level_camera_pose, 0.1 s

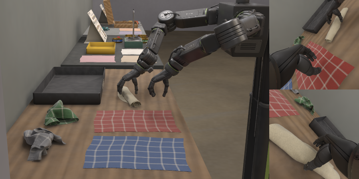R -25 535 1838, -5 100 -2, -97 -5 -23, 69, tips 12 -2 105, 18 80 106, 3 80 106, -11 80 102, -23 80 90. L 113 469 1586, 0 100 0, 97 0 -23, 30, tips 13 -18 105, 17 -61 105, 3 -60 105, -11 -61 102, -23 -62 91. Base. Camera 570, 0 27 96, 100 -1 0
R494634709495600498403495477069t500500500i500500500m500500500r500500500l500500500 L528617646500600500597500477030t500500500i500500500m500500500r500500500l500500500 B500500500

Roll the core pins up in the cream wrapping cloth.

R494636709i500499500l500501499 L528617646500600500597500477029l500501500
